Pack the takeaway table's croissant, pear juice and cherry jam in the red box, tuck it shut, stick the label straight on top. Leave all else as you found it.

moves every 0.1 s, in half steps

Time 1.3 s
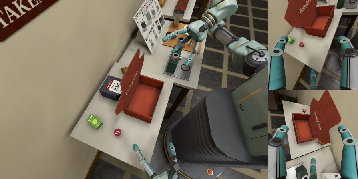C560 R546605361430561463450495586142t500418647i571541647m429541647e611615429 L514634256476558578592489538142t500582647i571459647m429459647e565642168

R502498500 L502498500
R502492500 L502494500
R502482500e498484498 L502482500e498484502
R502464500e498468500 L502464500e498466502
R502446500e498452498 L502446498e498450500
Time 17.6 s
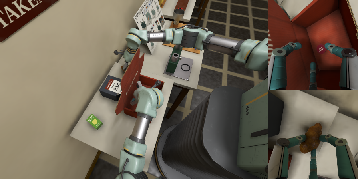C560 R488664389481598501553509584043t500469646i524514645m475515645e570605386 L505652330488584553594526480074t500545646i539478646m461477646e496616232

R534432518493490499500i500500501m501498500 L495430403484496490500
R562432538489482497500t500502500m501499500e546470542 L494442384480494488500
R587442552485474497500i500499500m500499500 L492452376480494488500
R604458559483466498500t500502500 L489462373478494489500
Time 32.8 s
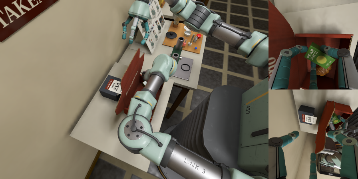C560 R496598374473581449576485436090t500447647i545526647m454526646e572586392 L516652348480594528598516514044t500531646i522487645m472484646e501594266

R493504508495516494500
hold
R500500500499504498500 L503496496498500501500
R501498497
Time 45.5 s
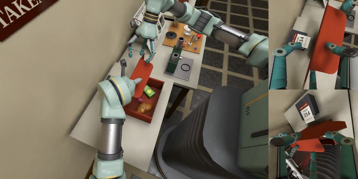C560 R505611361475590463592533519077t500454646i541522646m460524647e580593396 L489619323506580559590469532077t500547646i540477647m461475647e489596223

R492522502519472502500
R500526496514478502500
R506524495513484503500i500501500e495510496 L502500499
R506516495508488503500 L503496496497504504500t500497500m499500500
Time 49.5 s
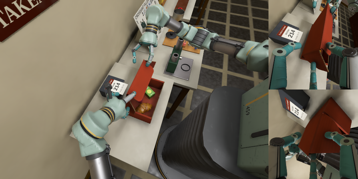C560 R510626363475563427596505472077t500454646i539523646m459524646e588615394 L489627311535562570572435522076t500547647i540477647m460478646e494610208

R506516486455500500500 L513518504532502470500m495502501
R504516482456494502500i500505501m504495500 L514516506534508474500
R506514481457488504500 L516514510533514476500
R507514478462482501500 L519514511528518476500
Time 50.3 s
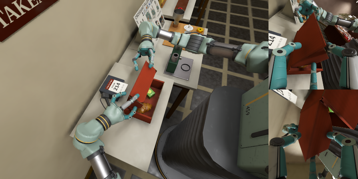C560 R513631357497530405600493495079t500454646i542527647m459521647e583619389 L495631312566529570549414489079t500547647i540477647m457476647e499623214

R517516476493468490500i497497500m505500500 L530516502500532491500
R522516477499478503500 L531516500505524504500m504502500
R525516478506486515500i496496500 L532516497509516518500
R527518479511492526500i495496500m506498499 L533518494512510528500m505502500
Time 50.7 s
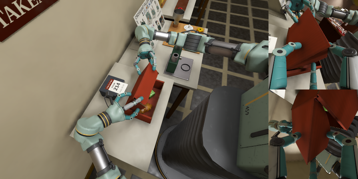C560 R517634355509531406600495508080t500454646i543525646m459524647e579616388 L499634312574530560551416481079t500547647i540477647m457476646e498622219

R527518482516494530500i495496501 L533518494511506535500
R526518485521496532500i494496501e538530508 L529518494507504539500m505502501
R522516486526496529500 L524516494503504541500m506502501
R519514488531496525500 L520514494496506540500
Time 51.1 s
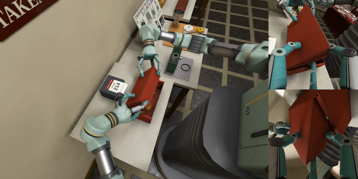C560 R521638353506546411599512512077t500453646i540524647m461523646e586620390 L503638310567545560568430477077t500545647i541477647m459477647e498622214

R514510493535494520500i495496500 L515510494490508541500i499500500m505502500e488476499
R512506494540492516500m503498500 L512504496483508540500
R511502495540492513500m502497500 L509502495480508540500t500498500m503501499
R508502494542492512500i498498499 L509502495477508539500i498500500
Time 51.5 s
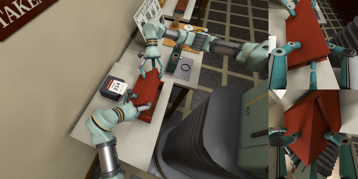C560 R523639352504565424596518520074t500452646i537521647m462523646e589619393 L505640309556565551582446480075t500545647i542477647m463478647e496616214

R510504493542494512500t500502500i501500499m501498500 L511504495477506539500m499499500
R510504493542494512500i503502500 L512504496479506538500i497500500m497498500
R511504495538496512500 L512506496481504537500t500498500
R508504494530496510500t500503500i503502500m501498500 L510504497486504530500m498499500
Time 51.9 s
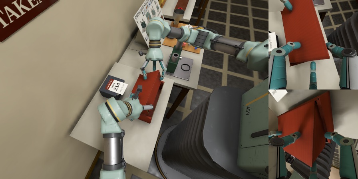C560 R524641352500582443594519527076t500452646i539522647m461523647e590615395 L506641308540582541592464483077t500546647i542476647m461477647e493608216

R506504495522498507500 L508504498490502521500t500499500i496501500
Ri501501500m500498500
L504500498497500504500
R502500499502500499500 L502500499498500501500
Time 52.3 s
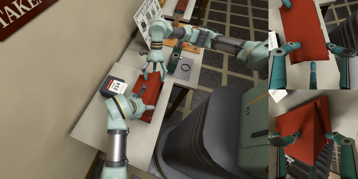C560 R524641352498586449593520530078t500453646i540523647m460524647e591614396 L506642308534586538594470483078t500546647i542476647m460477647e492606217

Rm501497500 Li495501500
Rt500503501
Rt500501501i496498500m501499500 Lt500499500i498500500m504502500
R503500496503500501500t500506499i493496499m507496499 L504502498499500503500t500494499i492504499m507504499
R504502495505500502500t500507499i492496499m509495499 L504502498498500505500t500493499i492505499m507505499
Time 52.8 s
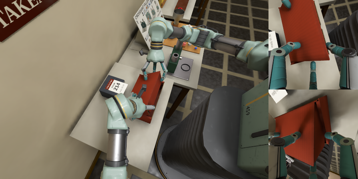C560 R525641352498586449593520530075t500453647i537522647m460523647e591614396 L506642308534586538594471483075t500546647i541476646m463478647e492606217

R506506495513500507500i494497499 L507506496496500513500t500493499m505503499
R509510495517500511500t500506499 L509510495495500521500i491505499
R512512494522500516500t500506499m504496499 L513512495496500527500i491504499
R512514494524500517500 L513514495495500530500i492503500
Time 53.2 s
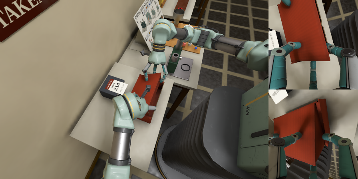C560 R525643352492590458592523532067t500455646i532519646m464522647e593615396 L507643308523590536597481484068t500543646i541478646m468481646e491604218

R512514494527502518500 L513514495493498530500
R512514494529502517500e509508500 L513514495491498531500
R510514493531502516500e504506500 L512516496490496532500
R510512493530502514500e499504498 L512514496490496532500
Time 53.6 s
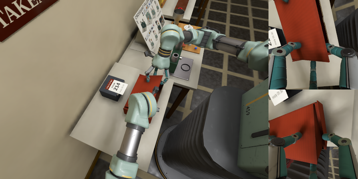C560 R527646351481595474590528535066t500456646i532519646m464521647e595616397 L509646307505594533599500485068t500542646i540478647m468481646e490601220

R508510494523502510500e497500499 L510512497490496525500
R504506495517502507500 L505508497491498518500
R503502496 L504506498i493503499
Rt500504500
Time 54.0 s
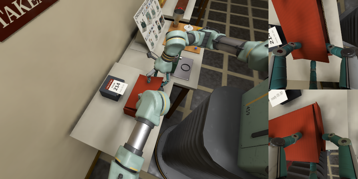C560 R528647351475596485588528537066t500456646i532519646m464521647e595616397 L509647307492595529598513486067t500542646i540478647m468481646e490598225

Rt500503500i501500500m502497499
hold
Rt500502500i502501500m501497499
Rm501498500
R501500497498502496500t500501500i500500501m501500500 L503502496497498495500t500499500i495502500m498499501
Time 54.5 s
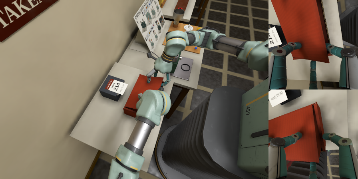C560 R528647351476596485588528537067t500456646i533519646m463521646e595616397 L509647307492595529598513486067t500542646i540478646m468481646e490598225

R503500496496504493500t500499500i499500500m500501500 L503502496497494490500t500502500i498500500m495497501
R505500497490510485500t500498500i501501500m498501500 L504504495496490479500t500504500i500499500m493496501
R505502497485512479500t500497500i503502500m497501500 L504504495494488471500m494496500
R505504497479514473500 L505506493493486465500t500501500
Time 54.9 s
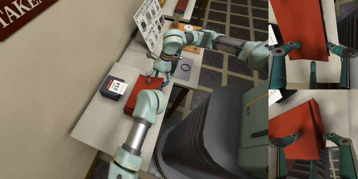C560 R529648350483597480593522530074t500453646i535520646m459525647e594616397 L510648307501596527600501491078t500548647i542477646m461477647e490600224

R505508497478512471500t500498500i502501500 L506508495493486461500i498500501m498499500e507532492
R506512499477510469500m501498500 L504514494492488459500e509536495
R507516501479508468500m502498500 L504518494491492460500t500497500i495501500m504502500
R507516501484504472500m502497500 L503518492492494466500t500493499i490504499m508505499
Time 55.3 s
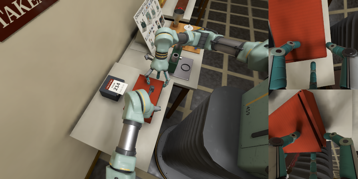C560 R530650350500595467597508523076t500451646i536521646m459524647e592617395 L511650306521595524598479498077t500547647i543477647m462478647e491605223

R504514500487502480500 L504516494493496472500t500491499i487505498m511506498
R504504498494500488500m500499500 L504506495495498482500t500501500i498499500m496498500
R504492498t500502500m500501500 L505494497i503496501
R504478498 L504480498i505495502
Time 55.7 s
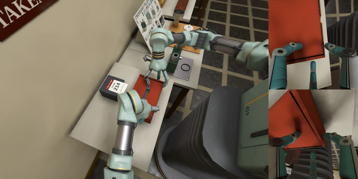C560 R530651350507593463597502522075t500451646i536521646m460523647e590616395 L512651305530593522595469500073t500545646i538478646m462478646e492607223

R504468498t500502500i502501500 L502470499i505496501
R502468499t500502500i504502500 L502468499i502499500
R502476499 L502474499i500500499
R502484499 L501482497
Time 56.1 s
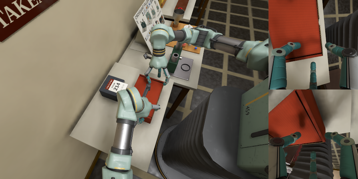C560 R530646350507593464597502522076t500453646i539523646m460523647e589613396 L512647306530593522595469500077t500546646i541476646m460477646e491604223

Li499501500
hold
L502498499
Ri501500501
hold
R501498497
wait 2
R499498498
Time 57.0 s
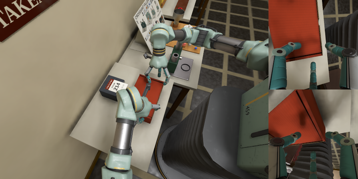C560 R530646350507593464597502522077t500453646i540523647m460523647e589613396 L512646306530593522595469500076t500546646i540477647m460477646e491604224

hold
hold
hold
R503496496t500504500i496498500m504498500 L497488499502500499500t500496500i496502500m504502500
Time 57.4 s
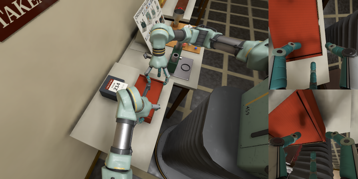C560 R530646350507593464597502522077t500454646i540523647m460523647e589613396 L512646306531593522595469500076t500546646i540477647m460477646e491604224

R501492497t500512500i489494500m510494500 L488480499505498497500t500488500i490506500m510506500
R497480499497502504500t500512500m510494500 L465470502513494495500t500488500i490506500m510506500
R490468503494504505500t500512500i489494500m510494500 L443468507520490492500t500488500i490506500m510506500
R483462506491506509500t500512500i489494500m511494500 L421472512529486487500t500488500i489506500m510506500
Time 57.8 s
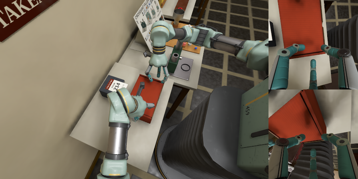C560 R529643350504592461598504521049t500468646i528516647m472517647e589612396 L505641307533589530594465501049t500531646i529483647m471483646e491603221

R475464508490508512500t500512500i489494500m511494500 L409478515536484486500t500489500i489506500m510506500
R470468507489508514500t500512500i489494499m511493499 L405488520537484485500t500498499i496502499m503502499e512540480
R466472504489508514500t500503499i494497498m505497498 L406494523538482487500t500490496i487508494m513507495
R463476499489508514500t500510496i485491493m514492494e486518485 L413504527538482487500t500499500i499501500m502501500
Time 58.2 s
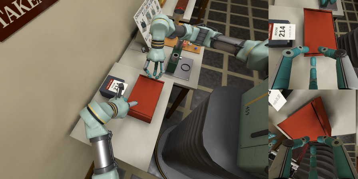C560 R523637352495589456598513516024t500479646i517510646m483510645e589612396 L488639311536577553590456501025t500521644i517490644m482490644e492608216

R457480495488508515500t500502499i497498499m502499499e481520481 L421510530538482487500t500493498i491506497m509505497
R452484489488508515500t500509497i491494496m510494496 L436518528539482484500t500487495i484509492m515509492
R451484487489508514500t500498502i505503503m496502503 L452522525538482483500t500501501i500500501m500500501
R455486487491508514500t500501500i498499500m502498500 L471528522538482483500t500498500i497502499m504502499
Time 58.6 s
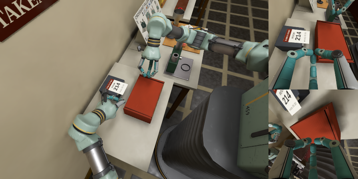C560 R514635350485585450597523510012t500485645i512507644m488507644e585615393 L477642317537558572585447499010t500516644i510494642m489494642e496617217

R462488488490508512500t500507497i490494495m510494495 L483532520536482483500t500509504i511493506m490494506
R473492491494506510500t500498502i504502502m497502502 L496536518536482482500
R484494495495504507500 L506538520535482480500
R492496497i508505504m492505504 L511540521533484481500
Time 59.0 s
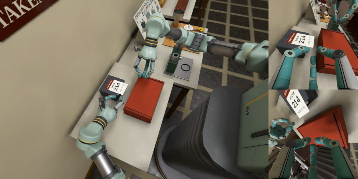C560 R509634349479582447596528505016t500484646i514507646m487507646e583617390 L476648321534537587579438496026t500522646i518489646m482489646e503630218

L513540525529486483500
Rt500499500 L511532526520490487500i501500500
L510524524512494494500
L506512515505496497500
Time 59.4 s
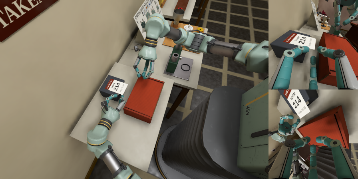C560 R509634349478582447596529505019t500482647i515508646m485509646e583618390 L477654326531524592574433492027t500522646i519489647m481489647e509639221

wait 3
L504496498
hold
hold
R504496500
hold
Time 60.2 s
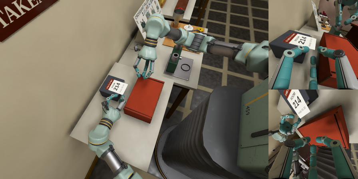C560 R509634349478582447596529505019t500482647i515508646m485509646e583618390 L478654326530524592574433493027t500522646i519489647m481489647e510640221

hold
hold
L503496505
L505498511
L509498522
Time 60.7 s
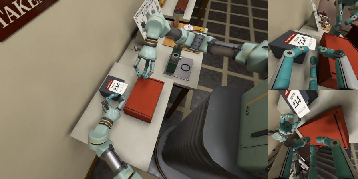C560 R509633349478582447596529505019t500482647i515508646m485509646e583618390 L478654327530524592574433493027t500522646i519489647m481489647e510640222

L511498530
L511496535
L510498533
L508498525
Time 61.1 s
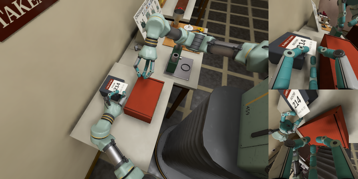C560 R509633349478582447596529505019t500482647i515508646m485509646e583618390 L479654333530524592574433493027t500522646i519489647m481489647e510640227

L506498517
hold
hold
L502496499
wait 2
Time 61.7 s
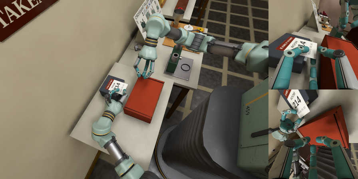C560 R509633349478582447596529505019t500482647i515508646m485509646e583618390 L480655335530524592574433493027t500522646i519489647m481489647e510640229

L502500499t500496500i496502500m504503500
L502504499
Lt500496500i496503500m505503500
L504502498t500496500i495503500m505503500
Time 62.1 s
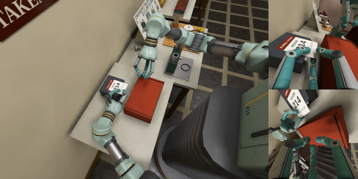C560 R509633349478582447596529505019t500482647i515508646m485509646e583618390 L479655335530524592574433493018t500518646i515491647m486492647e510640229

L504498498t500496500m505502500
Lt500496500i495503500m505503500
Lt500496500i495503500m505503500
Lt500496501i495503500m505503500
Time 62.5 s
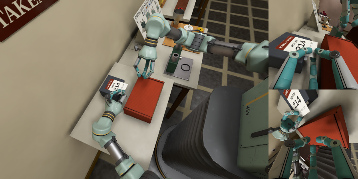C560 R509633349478582447596529505019t500482647i515508646m485509646e583618390 L480656335530524592574433493007t500512646i511495647m491495647e510640229

Lt500496500i494502499m506503499
Lt500495500i493502499
Lt500494500m502501499
Lt500498499i494501497m506503497
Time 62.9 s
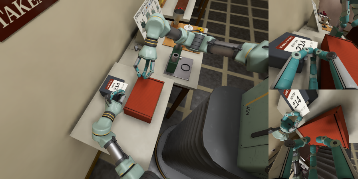C560 R509633349478582447596529505019t500482647i515508646m485509646e583618390 L479655335530524592574433493002t500508648i508497648m491495648e510640229

Lt500495496i490503494m511506493
Lt500495495i490504493m512507492
L502494499i490503494m511507493
L502490499t500494497i490502495m511507494
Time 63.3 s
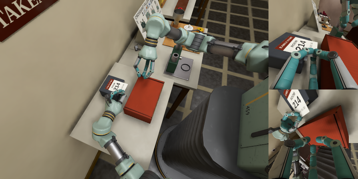C560 R509633349478582447596529505019t500482647i515508646m485509646e583618390 L480655335530524592574433493000t500508645i508499646m493497647e510640229

L501484497
L501478497i490503495
L499466498
L497454499i490504495
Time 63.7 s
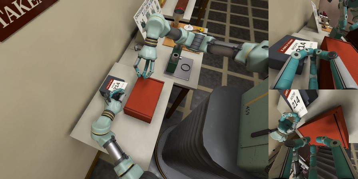C560 R509633349478582447596529505019t500482647i515508646m485509646e583618390 L479651335530524592574433493000t500508646i507498646m494496647e509639228

L497444499m510507494
L498438496
L506430490498500496500e486484491
L519426481497500495500
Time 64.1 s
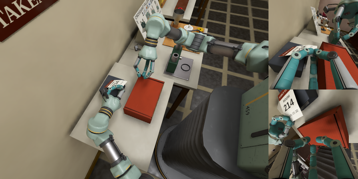C560 R509633349478582447596529505019t500482647i515508646m485509646e583618390 L479641335530524592573433493000t500508646i507498646m493496647e506636227

L541432470497500490500
R501496497 L559442461496500488500
L579458457495500487500
L593472454495500487500
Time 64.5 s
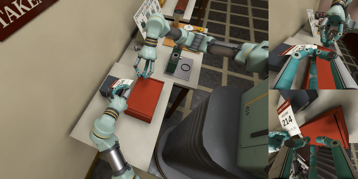C560 R509633349478582447596529505019t500482647i515508646m485509646e583618390 L490632328532525592569428496000t500508646i507498646m493496647e507636218

L603486456494502485500
L603494460494502485500
R499500494 L599500469493502481500
R497502486 L590506478492502480500e531530477
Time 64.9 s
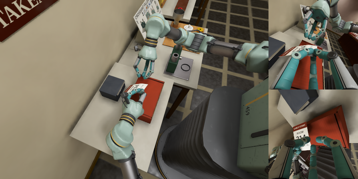C560 R509633348478582447596529505019t500482647i515508646m485509646e583618390 L507631322535525590561421498000t500508646i507498646m493496647e511641208

R493506472 L573516489492500475500e528528493
R489508461 L555524498491500473500e526528502
R484512447 L535534502491502473500
R482514439 L519540502490502476500
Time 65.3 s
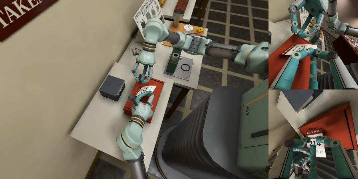C560 R506635341478582447596529505019t500482647i515508646m485509646e580620387 L516636321539524589548412503000t500508646i507498646m493496647e516645207

R483518441 L509542500493500481500
R485522449 L504538500495500489500
R490526463 L502530499
R494526476 L502518499
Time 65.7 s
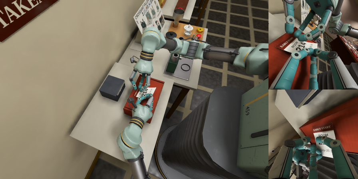C560 R504640333479582447596528505019t500482647i515508646m485509646e576623382 L517643321541524588542409506000t500508646i507498646m493496647e519648207

R499522489 L502508499
R500516496
R502508499
hold
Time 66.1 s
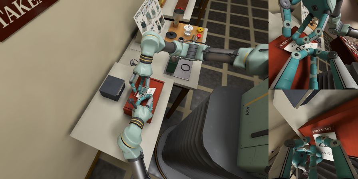C560 R503643332478582447596529505019t500482647i515508646m485509646e577625381 L517644321541524588542409506000t500508646i507498646m493496647e519648207

L502498499
hold
hold
R502498499 L504498498500498500500t500495498i492503496m508505495
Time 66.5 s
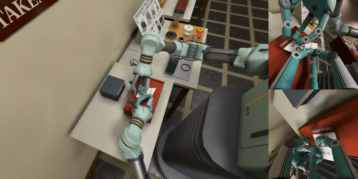C560 R503643332478582447596529505019t500482647i515508646m485509646e577625381 L517644321541524588542409506000t500508646i507498646m493496647e519648207

R502500499 L506496499500496500500t500496499i493502497m507505496
R502508499 L508496498t500497498i494501497m506504496
R504518498 L507498496500496500500t500497499m506504497
R504524498 L505498497
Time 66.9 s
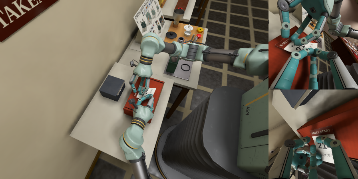C560 R503645332478582447596529505019t500482647i515508646m485509646e577626381 L518644321538525589542409507000t500508646i507498647m493496647e520649206

R504524498e503518489 Li495501498m506504497
R502520499
R502514499
R502510499
